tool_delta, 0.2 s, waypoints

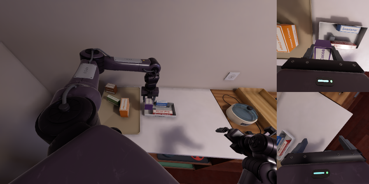R 454 540 166, 23 90 38, 61 17 -77, 110. L 74 585 455, 0 100 0, 100 0 -5, 56. Base. Head 47 47. Camera 737, 0 74 68, 100 0 0

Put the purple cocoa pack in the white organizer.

R499500499 L503508520499500501493 B500500500
